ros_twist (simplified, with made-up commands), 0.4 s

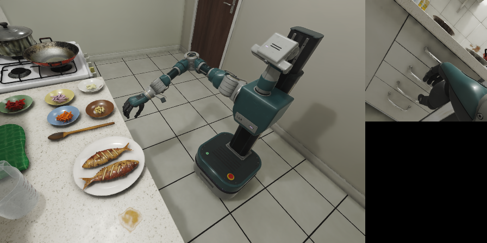R 522 -424 73, 41 -1 -91, 91 -4 41, 35, tips 15 22 124, 21 71 125, 4 72 126, -12 72 122, -28 74 109. Camera 809 250 783, -51 -49 -71, -77 62 12

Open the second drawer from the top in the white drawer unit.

twist: {linear: {x: 0.060, y: -0.003, z: -0.029}, angular: {x: 0.00, y: 0.00, z: 0.00}}
gripper: {position: 0.034}
thumb: {thumb_x: 0.000, thumb_y: 0.000, thumb_z: 0.000}
index: {index_x: 0.000, index_y: 0.000, index_z: 0.000}
middle: {middle_x: 0.000, middle_y: 0.000, middle_z: 0.000}
ring: {ring_x: 0.000, ring_y: 0.000, ring_z: 0.000}
little: {little_x: 0.000, little_y: 0.000, little_z: 0.000}
